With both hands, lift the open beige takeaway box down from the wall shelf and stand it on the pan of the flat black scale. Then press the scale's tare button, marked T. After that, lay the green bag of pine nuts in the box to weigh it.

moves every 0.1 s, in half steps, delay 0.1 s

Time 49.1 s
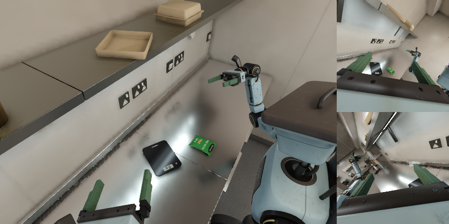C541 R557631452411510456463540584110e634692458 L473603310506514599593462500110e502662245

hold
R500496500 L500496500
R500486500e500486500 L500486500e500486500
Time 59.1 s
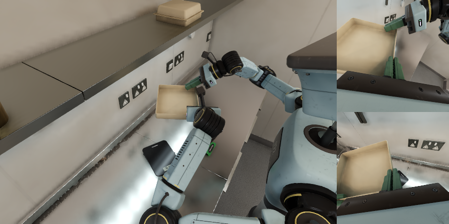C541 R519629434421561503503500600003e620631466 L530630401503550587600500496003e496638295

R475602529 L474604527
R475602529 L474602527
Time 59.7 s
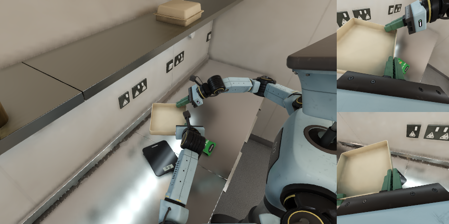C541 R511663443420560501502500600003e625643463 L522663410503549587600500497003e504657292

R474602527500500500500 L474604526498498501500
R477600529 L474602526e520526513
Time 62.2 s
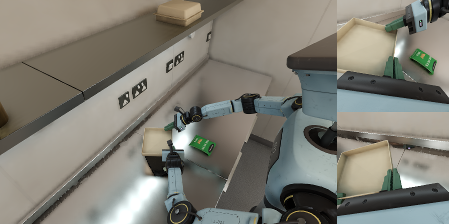C541 R497721458420560501501500600003e610661451 L509722425501550587600500499003e514666308

R500546500e500544500 L498548501e501542502
R500542500e500542500 L498542501e502544499
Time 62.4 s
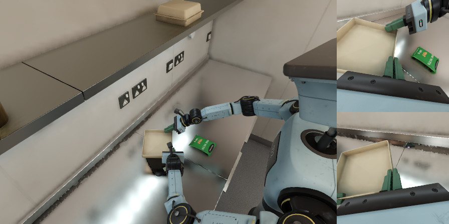C541 R497726458420560501501500600003e610666451 L509727425501550587600500499003e514671308

R500528500e502534501 L498530501e501540498
R500512500 Le501520498
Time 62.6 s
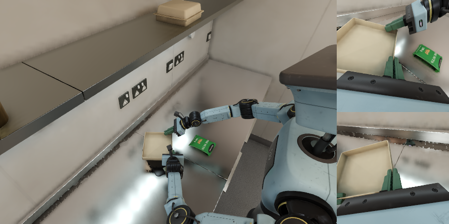C541 R497731458420560501501500600003e610671451 L509732425501550587600500499003e514676308

hold
hold
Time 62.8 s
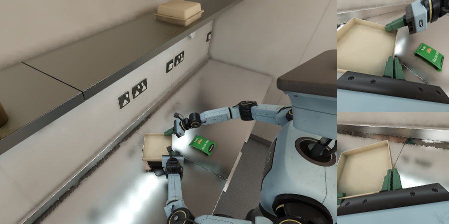C541 R497733458420560501501500600003e610673451 L509734425501550587600500499003e514678308

hold
hold
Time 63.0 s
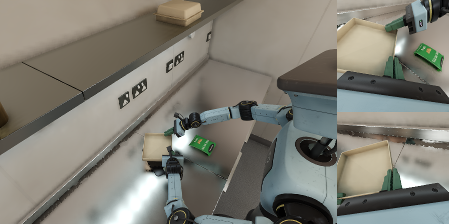C541 R497733458420560501501500600003e610673451 L509734425501550587600500499003e514678308

R502508499 L500510500
R504518499 L501518498
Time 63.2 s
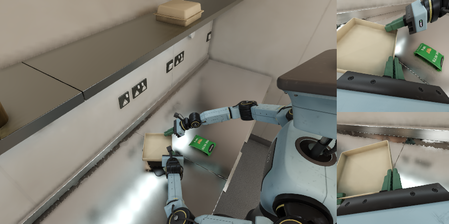C541 R497733458420560501501500600003e610673451 L509734425501550587600500499003e514678308

R505530497 L503530497
R505536497 L503538497
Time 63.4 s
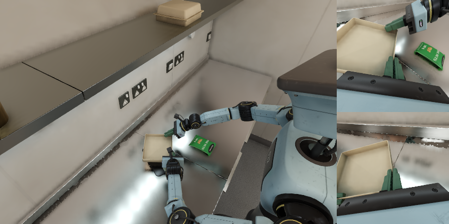C541 R497735458420560501501500600003e610674451 L510736425501550587600500499003e515678309

R503534497 L502536499
R502526499 L500526500
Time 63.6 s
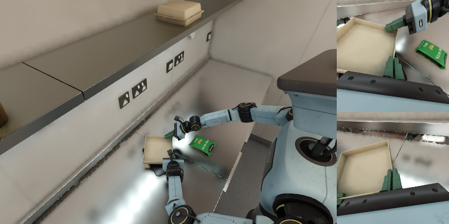C541 R498740458420560501501500600003e609675450 L510741424501550587600500499003e515678310

R502516499 L498516501
R500510500 L498510501
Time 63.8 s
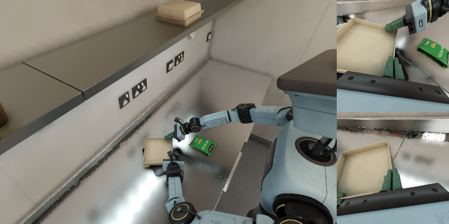C541 R498742458420560501501500600003e608676449 L510743424501550587600500499003e516677312

hold
hold
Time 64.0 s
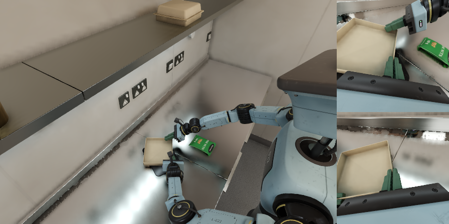C541 R498743458420560501501500600003e608676448 L510744424501550587600500499003e515676313

hold
R502504499 L498506501
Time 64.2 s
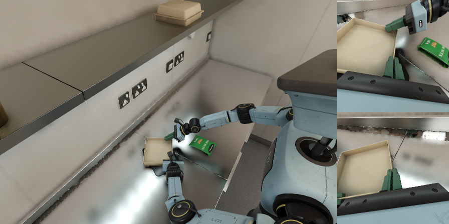C541 R498743458420560501501500600003e608676448 L510744424501550587600500499003e515676313

R502506499 L498510501
hold
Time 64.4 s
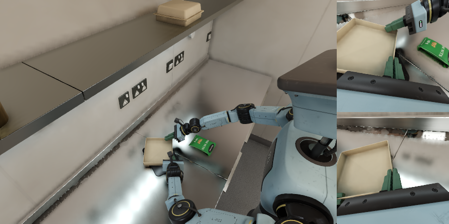C541 R498743458420560501501500600003e608676448 L510744424501550587600500499003e515675314

hold
hold
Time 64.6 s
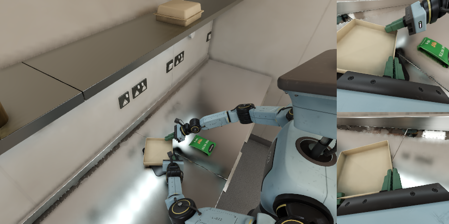C541 R498744458420560501501500600003e608676448 L510744425501550587600500499003e515675315

R499502498500500500516 L498506501500498500516
R500502500 L498504501
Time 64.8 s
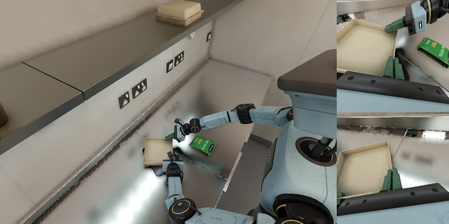C541 R498744458420560501501500600003e607676448 L510744425501550587600500499003e515675314

hold
R501498502 L499500502500500500500
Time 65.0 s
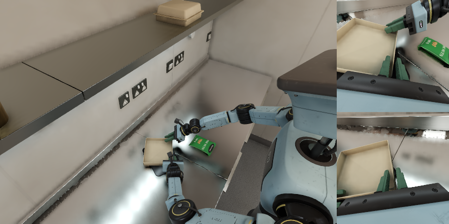C541 R498744458420560501501500600019e608676448 L510744424500550587600500499019e515676314

L500500500
R500500500
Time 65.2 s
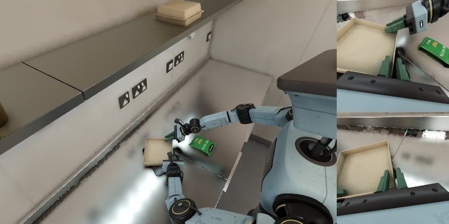C541 R498744458420560501501500600019e608676448 L510744425501550587600500499019e515675315

hold
hold
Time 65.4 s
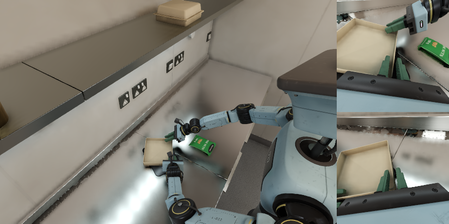C541 R498744458420560501501500600019e608676448 L510744425501550587600500499019e515675315

R500496500 L501486498500500500497
R500490500 L505470495
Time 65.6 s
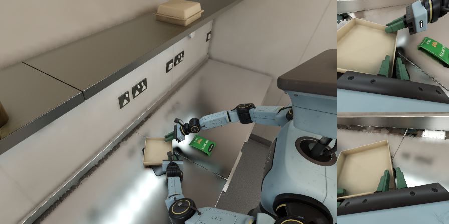C541 R498744458420560501501500600019e608676448 L510744425501550587600500499019e515675315

R502482501 L506454484494500500500
R504474501 L505444472487500499497e498524445
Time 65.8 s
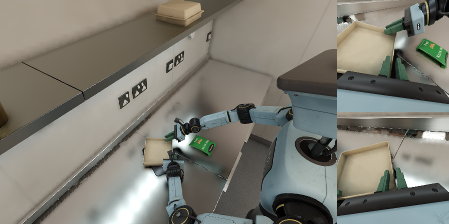C541 R498742458420560501501500600019e608676448 L511740424501551586600500499016e516679310

R506466500 L507460463480498501500e489506457
R504460501 L516490457471498501497
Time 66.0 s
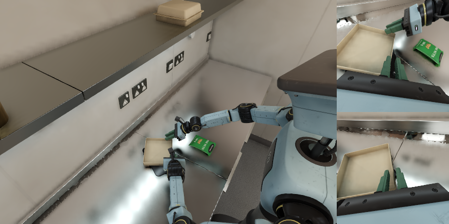C541 R499739458420560501501500600019e610675449 L511734420501556583600500499013e516682303

R502460501 L519504454469498500500
R502468499 L519506454471498499497e484486488
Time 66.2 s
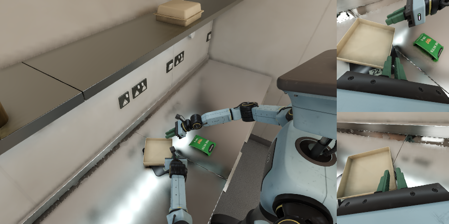C541 R499734458420560501501500600019e612675451 L513734415500565576600500500010e515682300

R502478499 L516506465477498498500e484484496
R502486499 L507504478484498500497
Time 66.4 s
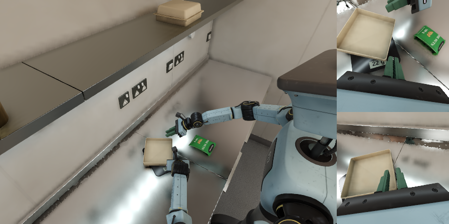C541 R500731458420560501501500600019e613674452 L515734410499573569600500501003e514681298

L505504488
L501500498498500499500
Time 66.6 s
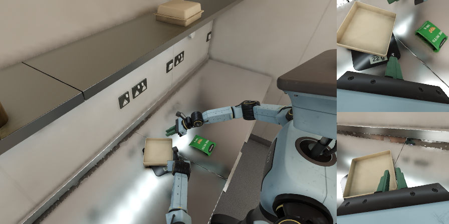C541 R500730458420560501501500600019e614673452 L516735408498576565600500502000e513680298

hold
L500500500500500500500
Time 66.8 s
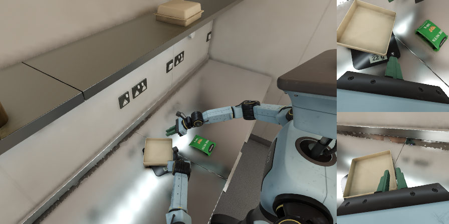C541 R500730458420560501501500600019e614673452 L516735408499577564600500502000e513680298

hold
hold
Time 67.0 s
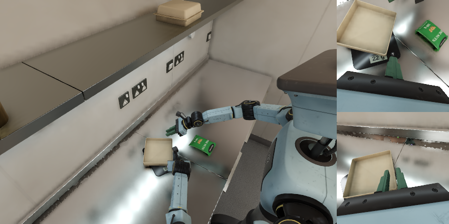C541 R500730458420560501501500600019e614673452 L516735408499577564600500502000e513680298

hold
hold
L500506508
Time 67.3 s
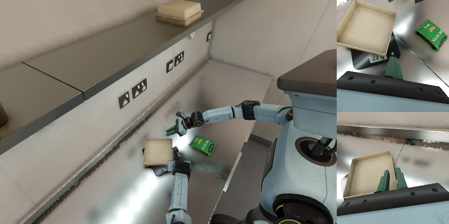C541 R500730458420560501501500600019e614673452 L516735408499577564600500502000e513680298

L500512516
R500500500 L501522527
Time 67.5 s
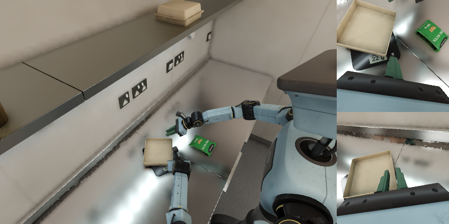C541 R500730458420560501501500600019e614673452 L516736409499577564600500502000e513680299

L500532533
L501536535
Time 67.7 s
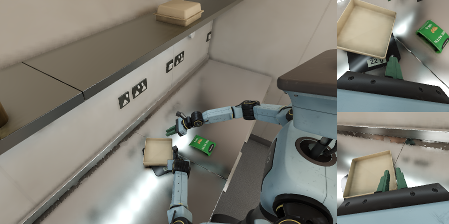C541 R500730458420560501501500600019e614673452 L516738412499577564600500502000e514680302

L500536533
L499532521
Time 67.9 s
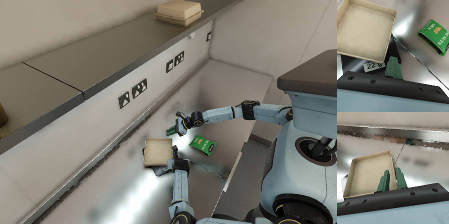C541 R500730458420560501501500600019e614673452 L516742416499577564600500502000e517681307

L500524506
L500516500
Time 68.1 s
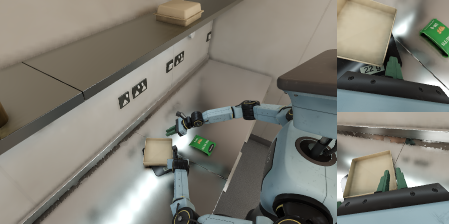C541 R500730458420560501501500600019e614673452 L516746418499577564600500502000e519682310

L500510500
hold
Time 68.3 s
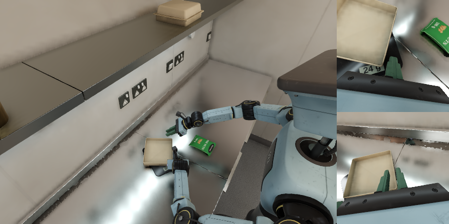C541 R500730458420560501501500600019e614673452 L516747418499576565600500502000e520682311

hold
R515502500499504498520 L500500500
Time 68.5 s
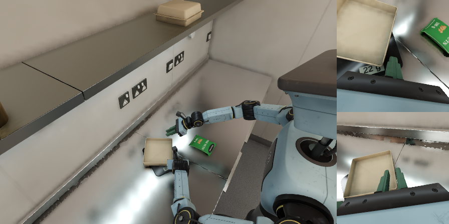C541 R500730458420560501501500600019e614673452 L516747418499576565600500502000e520682311

R534504497498510494540 L500486500
R561508494495516489500 L499462498
